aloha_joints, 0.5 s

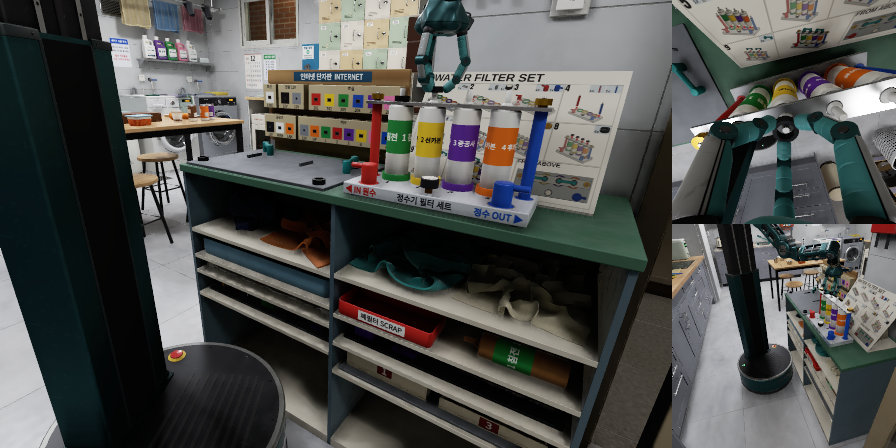R joints -11 40 57 40 -99 92, 565 163 992, 0 -1 -100, 26 -97 1, 26, tips 0 -19 152, 20 11 152, -19 11 152. Torso joints 824. Base. Camera 410 -639 983, -5 94 -35, 100 6 2
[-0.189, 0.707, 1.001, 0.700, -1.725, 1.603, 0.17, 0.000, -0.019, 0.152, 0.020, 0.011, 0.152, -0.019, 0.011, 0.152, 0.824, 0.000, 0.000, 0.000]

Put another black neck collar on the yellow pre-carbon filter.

[-0.189, 0.708, 0.929, 0.694, -1.670, 1.556, 0.07, 0.000, -0.008, 0.147, 0.005, 0.003, 0.145, -0.005, 0.002, 0.145, 0.824, 0.000, 0.000, 0.000]
